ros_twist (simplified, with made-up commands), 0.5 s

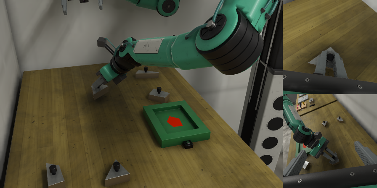R 610 -17 303, -9 87 -48, 99 4 -12, 110. L 566 84 65, 59 -41 -70, -57 -82 0, 15. Camera 482 982 522, -7 -87 -49, -100 7 1

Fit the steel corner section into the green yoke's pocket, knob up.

right_twist: {linear: {x: -0.002, y: 0.001, z: 0.001}, angular: {x: 0.00, y: 0.00, z: 0.00}}
right_gripper: {position: 0.110}
left_twist: {linear: {x: -0.207, y: 0.108, z: 0.033}, angular: {x: 0.00, y: 0.01, z: 0.69}}
left_gripper: {position: 0.000}
